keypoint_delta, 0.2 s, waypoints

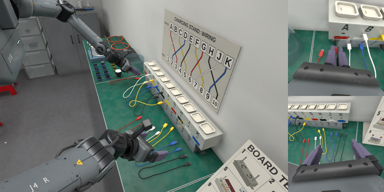R 35 517 385, 58 64 50, 65 0 -76, 94. L -40 626 1065, 75 64 14, 18 0 -98, 12. Base. Camera 713, 0 61 79, 100 -1 0

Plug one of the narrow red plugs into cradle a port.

R500500500 L511470478495500532494500508 B500500500
